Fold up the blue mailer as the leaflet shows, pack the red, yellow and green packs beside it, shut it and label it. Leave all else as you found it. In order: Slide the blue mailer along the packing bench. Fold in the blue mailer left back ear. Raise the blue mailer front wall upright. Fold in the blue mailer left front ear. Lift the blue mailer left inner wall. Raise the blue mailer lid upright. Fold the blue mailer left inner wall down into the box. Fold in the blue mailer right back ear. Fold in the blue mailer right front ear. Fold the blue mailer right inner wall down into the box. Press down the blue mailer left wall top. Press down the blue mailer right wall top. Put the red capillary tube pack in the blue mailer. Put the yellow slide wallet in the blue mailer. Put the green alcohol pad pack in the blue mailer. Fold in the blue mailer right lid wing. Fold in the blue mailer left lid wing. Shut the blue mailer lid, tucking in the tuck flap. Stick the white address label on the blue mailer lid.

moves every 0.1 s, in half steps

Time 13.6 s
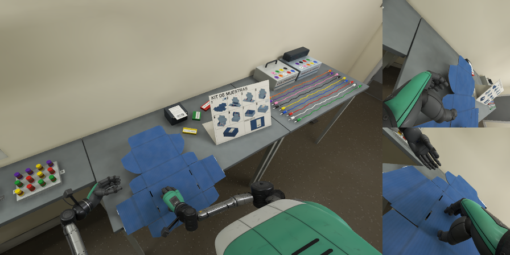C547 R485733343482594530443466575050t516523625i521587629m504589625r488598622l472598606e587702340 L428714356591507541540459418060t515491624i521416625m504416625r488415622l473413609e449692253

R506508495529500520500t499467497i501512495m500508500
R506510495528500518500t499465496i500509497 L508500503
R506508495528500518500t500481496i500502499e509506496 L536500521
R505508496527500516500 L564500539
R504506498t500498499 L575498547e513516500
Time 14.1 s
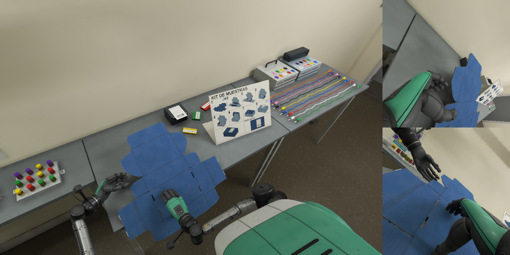C547 R485735343469580551451440563096t515485622i521597625m504596625r488598622l472598606e590705339 L437714362591508541540459418060t515491624i521416625m504416625r488415622l473413609e451695252

R502502499505500502500t500503500 L576500546
Rt500506501 L576500546
R501500502497500499500t500508502 L569500541
R499496507484500490500t500508502 L542492520503502503500
R495494509472500482500t500507502 L518486501509502505500
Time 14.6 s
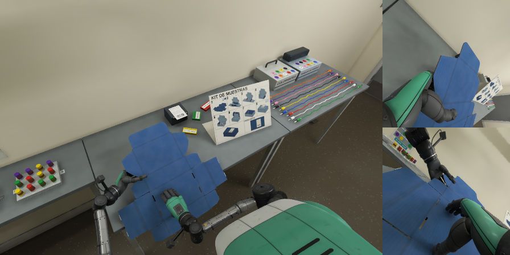C547 R485734343472585546448447567088t515493623i521597625m504596625r488598622l472598606e590704339 L454713371591508540540461417060t515491624i521416625m504416625r488415622l473413609e455699254

R494492507466500478500t500505501 L507486486510502507500
R494494507463500477500 L507490481510502507500
R494498511460502475500e478484510 L507498486511502506500
R493506514459502473500e472482511 L505510491511504506500
R493512514458500471500m500502501 L505516491511504506500
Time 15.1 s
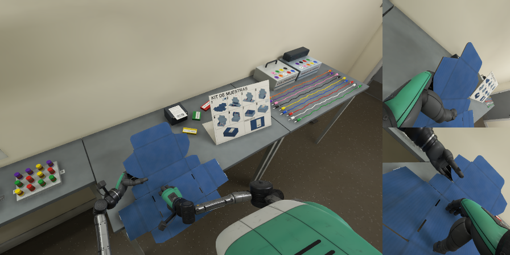C547 R484733344492599514441484579084t515497624i521597625m504596624r488598622l472598606e585701341 L455713367591509539540472413061t515491624i521413625m504416625r488415622l473413609e456701250

R495516513459500473500 L507518490511502506500i500504500
R499516507471500480500 L509516487513502509500
R502518504486500489500m500502502 L511514482517502512500i501505500
R503518501 L516506473523502516500
Rm500503502 L520500467527500520500i501505500
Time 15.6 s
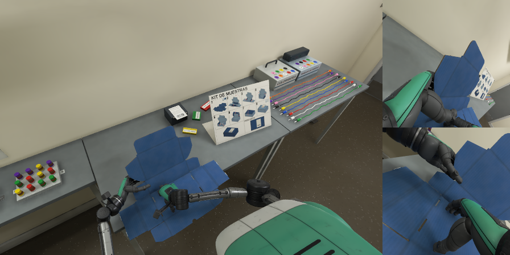C547 R484733345501600498440502580085t515497624i521597625m504596624r488598622l472598606e581699341 L458716362591513540541492409061t515491624i521414625m504416625r488415622l473413609e460706246

R503520501497500497500 L523500463530500521500i500506500
R504520500497500499500m500503502 L524504460531500523500
R504520500499500498500 L526508457529500524500i499506500e526524452
Rm501504502 L528512456527498525500i499506500
R503520501497502497500 L528518456525498526500i499507500
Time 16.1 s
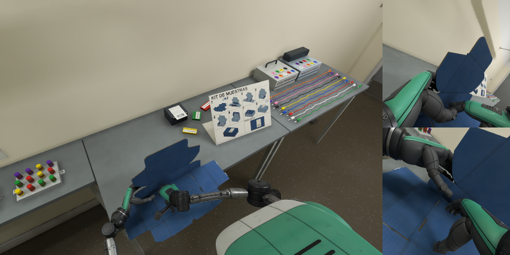C547 R484733345500600501440499580085t515497624i521597625m504596625r488598622l472598606e582699341 L465717351586522546540525412061t515491624i521415625m504416625r488415622l473413609e467713233

Rm500504502 L525522460523496525500
R503520501 L516516477513498514500
L502508499501500502500
Rm500504502 L486502522490504489500
L471502538479504479500
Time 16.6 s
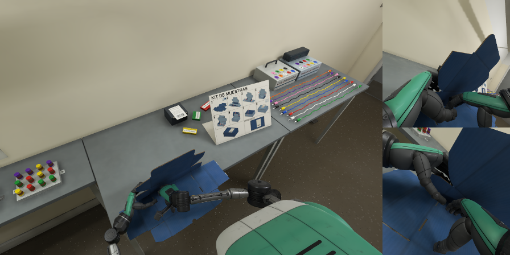C547 R484733344499600501440499580084t515497624i521597625m504596626r488598622l472598606e582699341 L466719349585524547539530413059t515491624i521418625m504416625r488415622l473413609e471716230

L457508544470504470500i500502500
Rm501505501 L449514537466502469500t500502500i500499500m500498500r500498500l500498500
L460512518468496488500
R503520501t501499501 L478508499471490509500i500498500m500498500
L487506491473488519500
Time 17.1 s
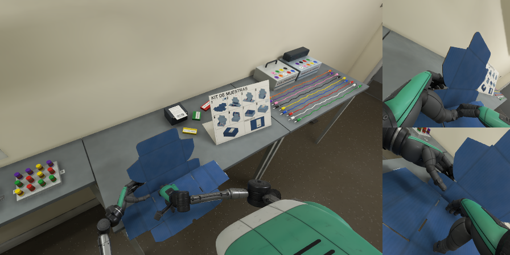C547 R484733345499600501440499580084t515497625i521597625m504596626r488598622l472598606e582699341 L457722354586528543545501411063t515492625i521415625m504414625r488413622l473411609e461709236

Rm501506501 L487506491473488519500
L484506494472490515500i500500499e455460474
Rt500501500i500497501m500501500 L477504498470492512500i500499500
Rt500506501i500495501m500498500 L465504501470496501500
Rt500512501i500493501m500496500 L462500498471498489500
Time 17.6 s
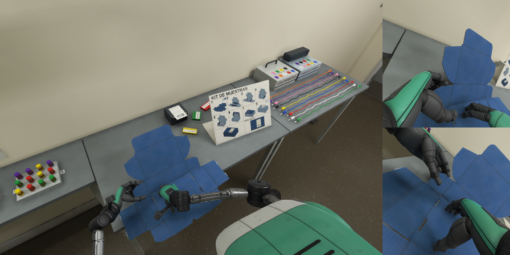C547 R484733345500600500440500580083t515498625i521594626m504596625r488598622l472598606e582699341 L451724352580545539551482416065t515493625i521413625m504413625r488413622l473411609e451700232

L480498485476500487500i500502500
R503520501498500496500t501511501m500497501 L505496473485502491500i500501500
Rt501508501i500497501 L536500479496510500500
Rt501504500i500499500m500499500 L555506490504516505500
Rt501502500m500499501 L562510505503514503500i497506501m501503501
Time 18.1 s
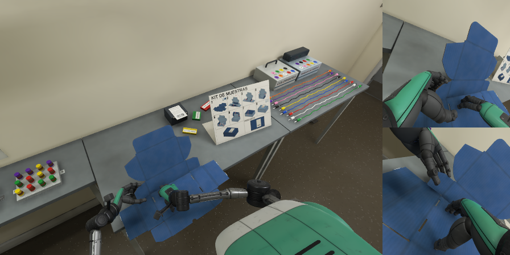C547 R484733345500600500440500580079t514500625i521594626m504596625r488598622l472598606e582699341 L455721348583546532546477414068t515493624i525407625m504412625r488413622l473411609e449697230

Rt501501500i500500499 L557512513i496509501
Rt501501500i500501500 L540516510497506497500i495511501m501503500
Rt500501500m501501501 Li495513501m501503500
Rt499501500i500502500 Li494515501
Li494516501m501503500
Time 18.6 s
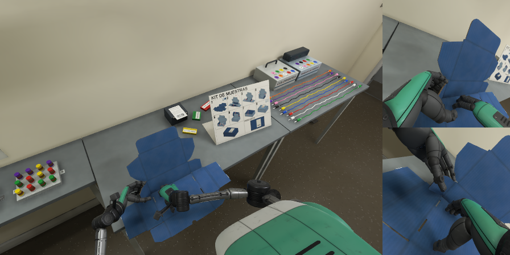C547 R484733344500600500441500580080t516499625i521594626m502594625r488598622l472598606e582699341 L459720350583545533546479414067t515493624i524408625m504413626r488413622l473411609e450698231

Rt499500500 L520518500i494517500
Li494517500
Ri500501500 Li494517499m501502499
Li494517499
Li494517499
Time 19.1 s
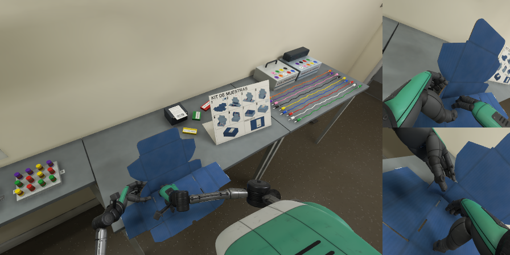C547 R484733345500600500441500581081t516498625i521596625m503594624r488598622l472598606e582699341 L459720350583545533546479414064t515493624i522412625m505416625r488413622l473411609e450698231

hold
Rt499500500 Li495516500m499498501
Li496513500
Li498505500
Li499500500
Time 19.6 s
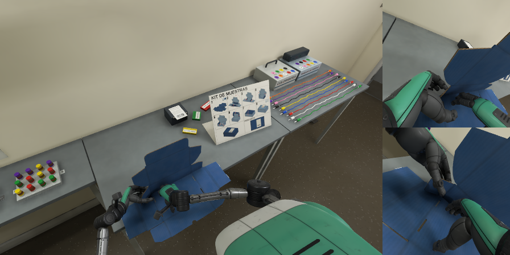C547 R484733345500600500441500581082t516498625i521596625m503594624r488598622l472598606e582699341 L461722350584545530544476413058t515493625i515425625m504414626r488413622l473411609e450699231

Li500498501
L495496504497500499500i502496501
L472478511499492498500i502495501
R499520503t499500500 L453468513500488500500i503496500
R495518509498498496500 L449480508i502497500
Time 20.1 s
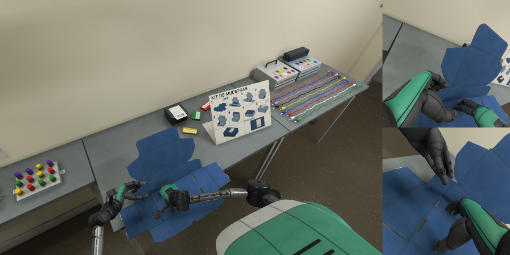C547 R484733345500600500441500580082t516497625i521596626m503592624r488598622l472598606e581699341 L455718351582546534549475416063t515493625i518417626m504413626r488413622l473411609e448697232

R490518516 L452500505497498499500i503497500
R486518522497498497500 L454510506497500497500i503497500
R486518522497498497500i500501500 L455514508497498497500m500501499
R486518522 L456518509496496495500
R490518520498498496500 L465518510
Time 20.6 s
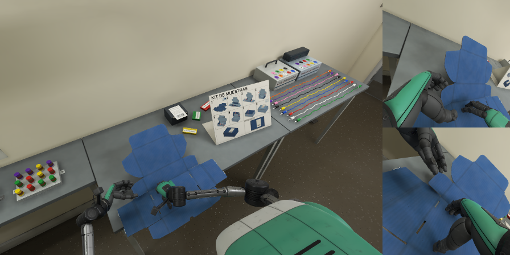C547 R480733349500600500439500579081t515497625i521595626m504591624r488598622l472598606e579698341 L443720352583544534549471418064t515493625i521414626m504414625r488413622l473411609e448696238

R495518513 L481512507497498499500
hold
L498502501498500501500
hold
hold
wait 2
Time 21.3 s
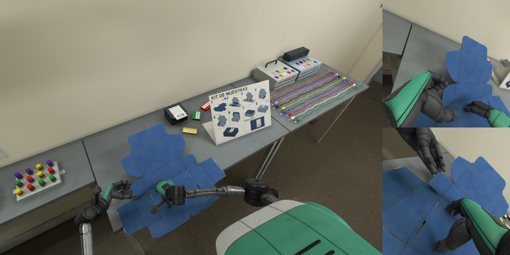C547 R479733350500600500438500579081t515497625i521595626m504590624r488598622l472598606e579698342 L442721353583545534549470418064t515493625i521414626m504414625r488413622l473411609e448695239

L495504504
L496504506
L498504505
hold
hold
R503504505 L471504489495492480500t500499500m500501501r500502500
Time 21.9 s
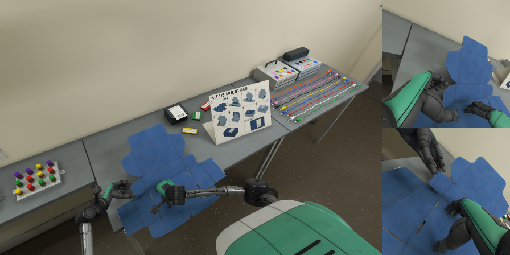C547 R479733350500600500438500579081t515497625i521595626m504590624r488598622l472598606e579698342 L442722353583545534549470418064t515493625i521414626m504414625r488413622l473411609e448695240

R504492500 L448504482493484461500t500497500m500501500l500502500
R516486482494502496500e504494505 L448506498490482454500t500489500i499504500m500503500
R528488461493502494500t500499500i500501500m500502500 L466504516488482455500t500499500i500499500m500501500
R523500469 L479504530486482456500i500501500
R510514489 L487506535485484458500
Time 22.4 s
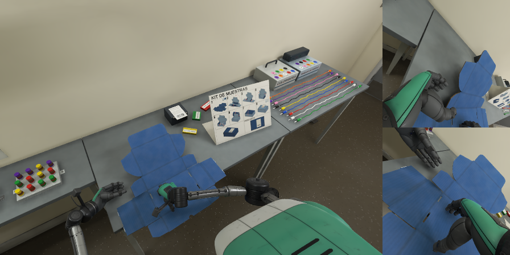C547 R484731344503600497439505579085t515497625i521597626m504597626r488598622l472598606e580698342 L431722355588514545545444431059t515489625i521415626m504416625r488415622l473413609e449694248

R502518499 L517504541490490474500
R501520502 L549502544
R502524499 L567502544
R502530499 L569502543e510514502
L568500546e510510507
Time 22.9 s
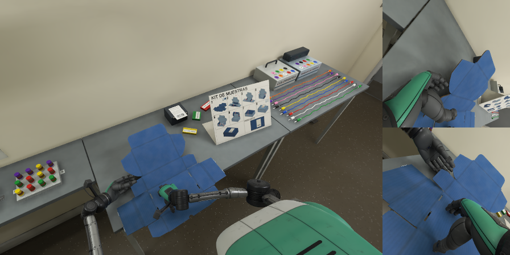C547 R484733344501600499439502580085t515496625i521597626m504596624r488598622l472598606e581699341 L443722366587506548541436435060t515490624i521416626m504416625r488415622l473413609e453696253

L561502542501500502500
R503528501m501502502 L542498518512502508500i500500499
Rm501503502 L521494493522506514500
L509492481528508518500
Ri501500499m501504502 L508492479528510518500i500501500
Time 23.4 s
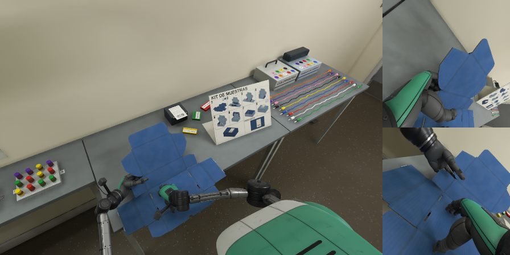C547 R484733344500600500439500580084t515496625i521597626m504595624r488598622l472598606e581699341 L454720369588508546544450425060t515490624i521415625m504416625r488415622l473413609e456701250

L508492479528510518500
Rm501504503 L509490481530508517500
Rt499501499m501505503 L509492481530508517500i500502500
Ri500500501 L510492478528508518500i500503500
Rm501506503 L516492473529506520500
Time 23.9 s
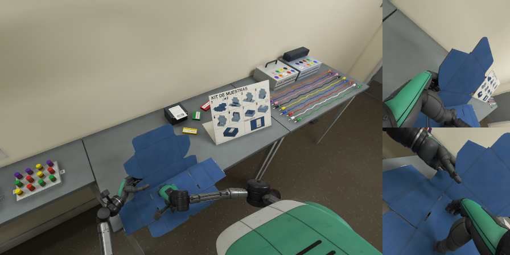C547 R484733345500600500440500580084t515497624i522597625m504595624r488598622l472598606e581699341 L457718362590512542543480412060t515490624i521414625m504416625r488415622l473413609e459706245

L521492468530504521500
R502528499493500494500t500500501m501507503 L523496465532502521500i500503501
L524502462532500522500
R502530499494498496500m501508502 L527510459530500526500
R502530499496498495500 L528514456526498528500i500504500e530522451
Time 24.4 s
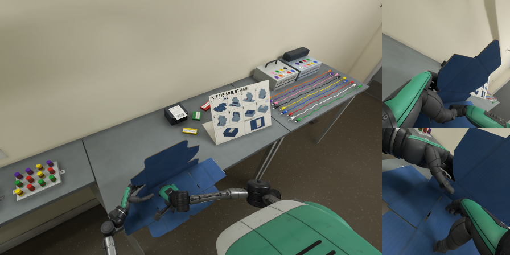C547 R484733345499600501440498580083t515497625i521596626m504595625r488598622l472598606e582699341 L463717352587519545543515411061t515490624i521414626m504415625r488415622l473413609e467714234

Rt501500500m501509502 L528520456526498528500
L529526458523498527500
Rm501510502 L516522473514498516500i500508500m500506499r500504500
Rm501511502 L503516492501500502500m500509499r500507500
Rm501511501 L486510517487504486500i500510499m500510499r499510500
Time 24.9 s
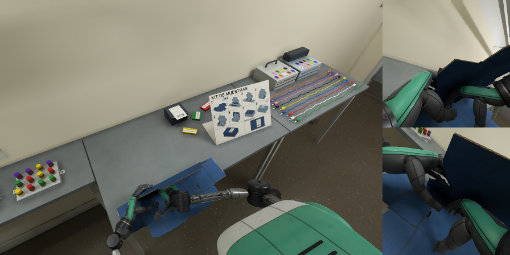C547 R484732345499600502439497580084t515497625i521596626m504594626r488598622l472598606e581699341 L468720345581527552541538417065t515491625i521412626m504409626r488409622l473413609e474718226

Rm501512501 L470508536475506474500i500511499m500511499r499511500
R503538501 L456516543466506465500m500511499r499510500
Rm502512501 L447526538462502465500t500502500i499507500m499508499r500506500l500498500
L458524519464496484500i499506500
Rt500499499m501512501 L474514501468490506500i499503500m499502499r500497500
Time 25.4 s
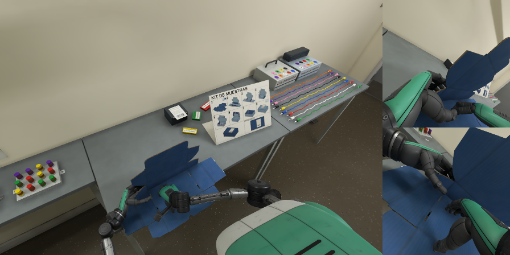C547 R484733344499600502439498580083t515497625i521596626m504596625r488598622l472598606e582699341 L459722352588520544544506410058t515492625i521419625m504420625r487419622l473411609e464712235

L483508492470490516500i499501500m500496500r500495500
Rm501512500 L485508491471490518500i499500500m500494501r500495500
L482508495470490516500i500499500
Rm501512500 L477508498469492510500
Rt501498500 L465504501469494499500i500499500e462460509
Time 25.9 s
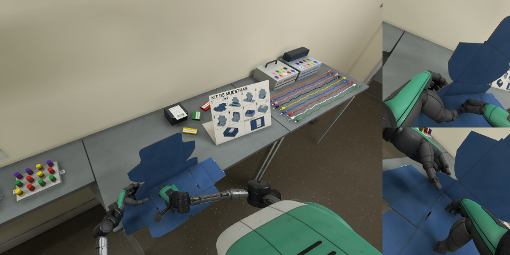C547 R484733344499600502439498580084t515498624i521596626m504597625r488598622l472598606e582699341 L455724350579543543552489415062t515493625i521416625m504414625r487414622l473411609e454703228

L459502501469498490500
L475500489477500489500i500499501
L502500477485502491500
Rm501513501 L532502479495510498500i501500500
L549502493503516503500
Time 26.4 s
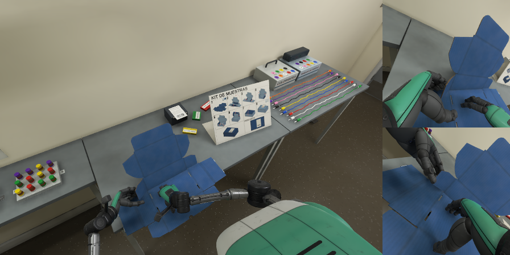C547 R484733344500600502439498580084t515497624i521596626m504596625r488598622l472598606e582699341 L453724345583545534549471418064t515493624i521413626m504414625r487413622l473411609e449698228

L553502511505512502500i500501500
Rt500498501 L544500519503506501500
L525502517
Li500502500
hold
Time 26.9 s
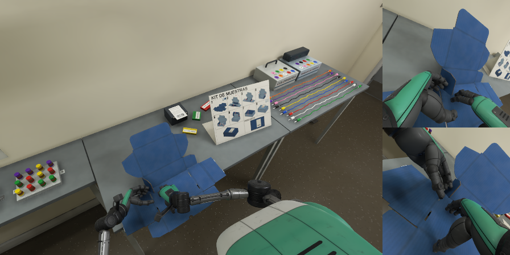C547 R484733344499600502439498580085t515496625i521596626m504597625r488598622l472598606e582699341 L463723347584546530545474414064t515493624i521414626m504414625r487413622l473411609e451699229

Rt500499499
hold
hold
Rt500500499m502513500 L497504503i501500500
hold
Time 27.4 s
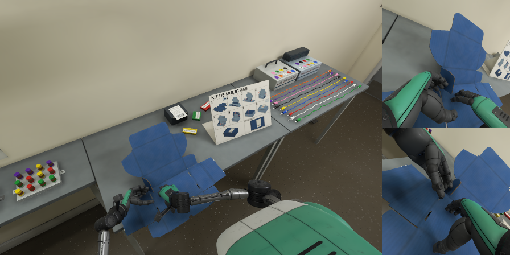C547 R484733344499600502439498580086t515496624i521596626m504597625r488598622l472598606e582699341 L462723347584546530545474414063t515493624i521415626m504414625r487413622l473411609e451699229

Rt500501500 Li501499499
hold
Rm501513501 Li500499500
L495504504
hold
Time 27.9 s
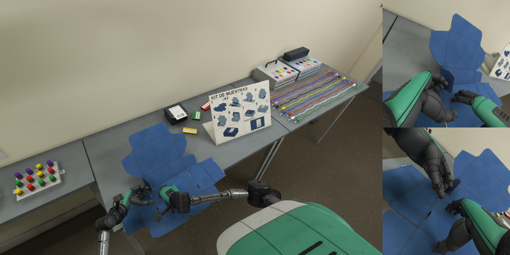C547 R484733344499600502440498580086t515496624i521596626m504597625r488598622l472598606e582699341 L462723347584546530545474414064t515493624i522414625m504414625r487413622l473411609e451699229

Rt500501501 Li499500500
R497504503500500500500t500502501
hold
Rm500502499
Rm499492500
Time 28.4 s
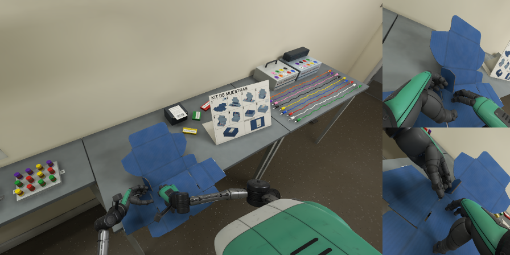C547 R483733344499600503440497580093t515495624i521596626m505609626r488598622l472598606e582700341 L462724348584545530545474415064t515493624i520414625m504414625r487413622l473411609e451700230

Rm499490500
Rt500503500m499489500 L496500500
Rt500503500m500491500 L467504495506496504500
Rm500493500 L438504489510492508500i501500500
Rm500495500 L428502474509492509500
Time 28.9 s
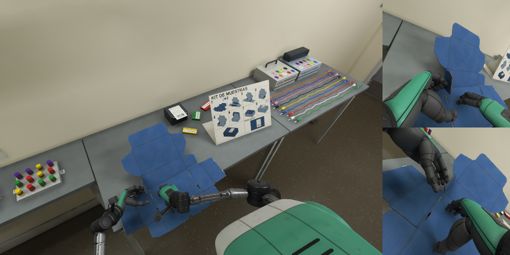C547 R484733344499600502439498580086t515495624i521596626m504597625r488598622l472598606e582699341 L455724347582547534548479415064t515493624i521414625m504414625r487413622l473411609e451699228

Rt500504501 L435500464504492509500
L462500476503494505500e486478474
Rt501505501
L498500501
Rm500499500
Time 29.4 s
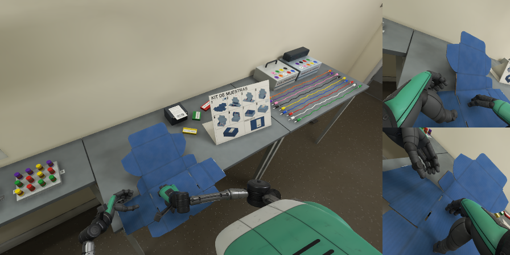C547 R484733344499600502439498580084t515496624i521596626m504595625r488598622l472598606e582699341 L446724342578549539552483416064t515493624i521414625m504414625r487413622l473411609e448696223

R500500500
L500500500
Rm500501500
hold
Rm500502500
Rt500502500
Le492488497
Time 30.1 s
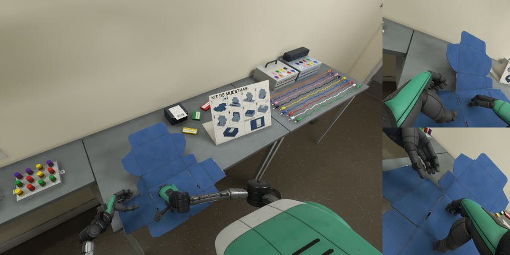C547 R484733344499600502439498580083t515499625i521596626m504596625r488598622l472598606e582699341 L446724342578549539552483416064t515493624i521414625m504414625r487413622l473411609e448696223

Rt500501500 Le480470494
L500500500e472458493
Le473456495
Rt499500500 L500500500e477458498
Rt500499500 Le478460501
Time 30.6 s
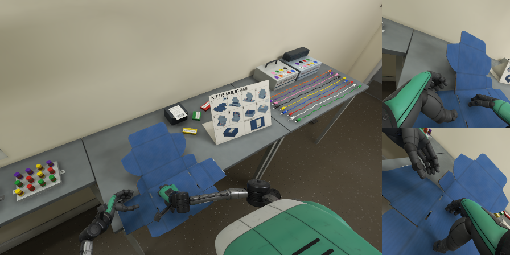C547 R484733344499600502439498580083t515498624i521596626m504597625r488598622l472598606e582699341 L446724342578549539552483416064t515493624i521414625m504414625r487413622l473411609e442686222

Le481462502
Le484464503
R504492505497492497500 L501498493503498512500t500495500i500506500m500505500r500505500l500504500
R512474516492474493500 L502492479511496534500
R516466526492460493500t500499500 L504488470516496548500i500505500m500505500r500505500l500504500
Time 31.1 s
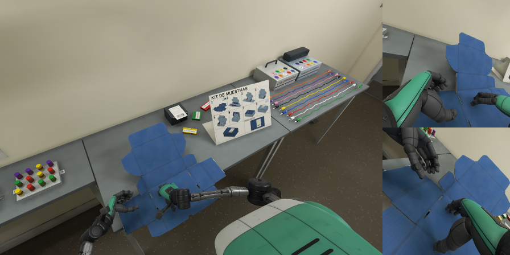C547 R485731346502600499433502574084t515498624i521596626m504597625r488598622l472598606e583697343 L445724340571557542555493417056t515489625i521418625m504418625r487417622l473415609e439677219

R516478526498460496500 L504488471513496542500i500501500m500501500r500503500l500503500
R513494523503462501500 L503490479511496534500t500488499i499506500m500503500l500503500
R510500522503464503500 L502492481511496533500t499500500i500501500m500501500
R510500522503468503500 L503494483509496529500t500501500
R510500517503472503500 L507494486509498524500i500498500
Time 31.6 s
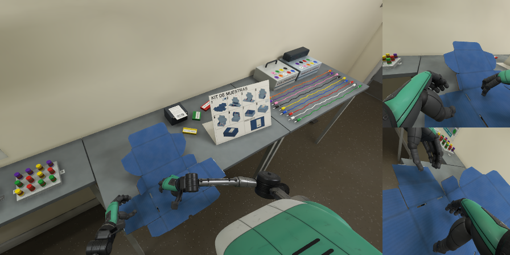C547 R488728352502600502411501546085t515497624i521596626m504597625r488598622l472598606e592694348 L445722335547572551556521420049t515485624i521421625m504421625r487420622l473418609e438668209

R509500515503472501500 L508496488508498523500
R508498516503474501500 L505496487509496524500
R508498518503474503500 L504496485509496524500
R508500518505470502500 L510496484508494527500
R511500524504464500500 L520496482510490531500e534550464
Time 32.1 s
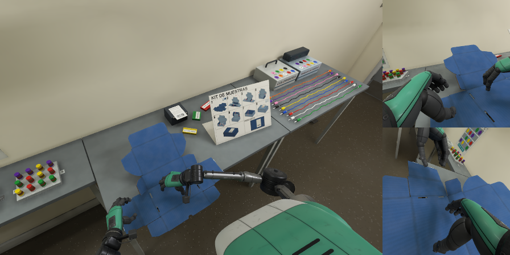C547 R490728357500600506402499521085t515497624i521596626m504597625r488598622l472598606e598691350 L447721331529576558551539423050t515486624i521421625m504421625r487420622l473418609e443675202

R514500525505460502500 L523496478511488534500e546560461
R516500530505454502500 L537500476514482540500e572586460
R519498535505442502500 L561504470517474545500e619624458
R519504535506440504500 L574506466517468545500e661634463
R516514530506452504500 L571506467514468540500e673610475
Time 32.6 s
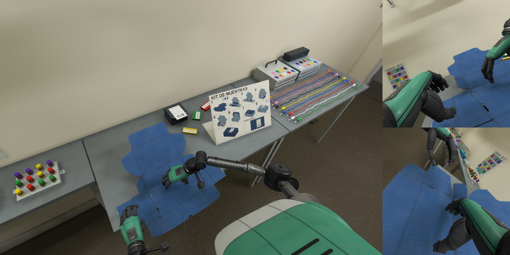C547 R494729365494599510403497474085t515497624i521596626m504597625r488598622l472598606e601686353 L458721324488571569545566440050t515486624i521421625m504421625r487420622l473418609e468700191

R514522525505462502500 L569504473512472536500e677578487
R509528515504472500500 L578512473508476532500e671546489
R503526507503486501500 L598516470505480526500e637514487
R501524502 L613520468503482521500e581494485
R503532501 L616522466501486517500
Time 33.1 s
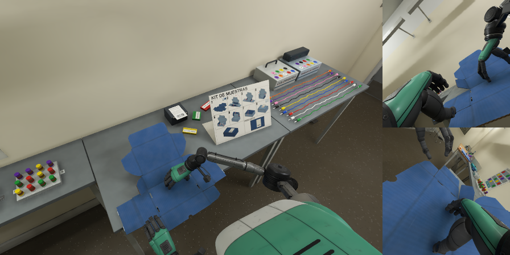C547 R496733368490599512411497455086t515495624i521596626m504597625r488598622l472598606e600687353 L480723314455559567537581454050t515486624i521421625m504421625r487420622l473418609e506710186

R503536503t500502500 L594534479501494511500
R506536504 L554560503499506503500
R504536505t501504501i500501500 L523572525497514499500
Rt502505501 L507564539497516499500
L499542549500512500500
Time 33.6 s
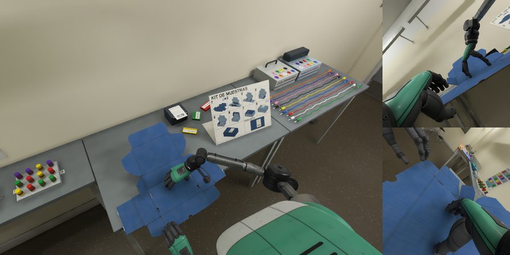C547 R496733368491599512411497455087t514494624i521596626m504597625r488598622l472598606e600687353 L494737314455556569531583453050t515486624i521421625m504421625r487420622l473418609e505712189

Rt502506501 L488516560503506501500
L488484556
Rt502507501i500500499 L499456536495500498500
Rt502507502 L503440521491500495500e551500501
L497436517491500495500e549500501
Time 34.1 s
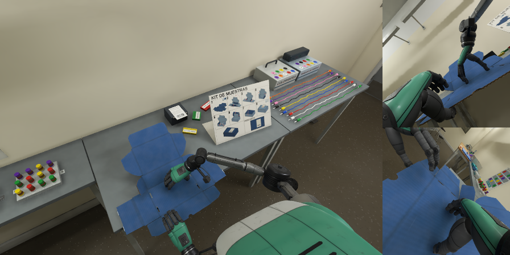C547 R496733368491599512411498455087t514494624i521597625m504597625r488598622l472598606e599687353 L494731325457558569531582451052t515488624i521421625m504421625r487420622l473418609e510716196

Rt503508502 L485438525491500495500t500498500e521508517
Rt503509502i500500501 L477444537490500493500t501495500e486518535
L473454546488500492500t501492500e467526553
Rt503509502 L470466554488502492500t501489500e461526564
L466482560488502492500t502487500e445524572
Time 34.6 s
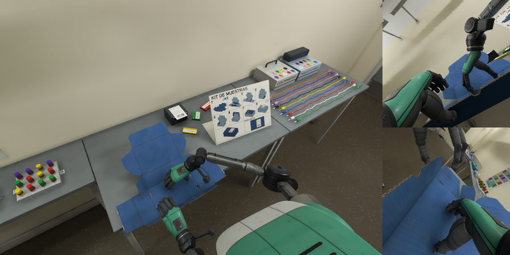C547 R496733368491599513411498455087t514495624i520597625m504597625r488598622l472598606e599687353 L488718334460566564535575444058t513493624i521421625m504421625r487420622l473418609e508721207

Rt503509501i501499500 L462496562488500492500t503486499e444518574
L462512562485500491500t504486499e460514571
Rt503510501 L464526561484500490500t504487499e465508567
Rt504510501 L475520531e468500530
Rt504510502 L493498481505498502500e487494471
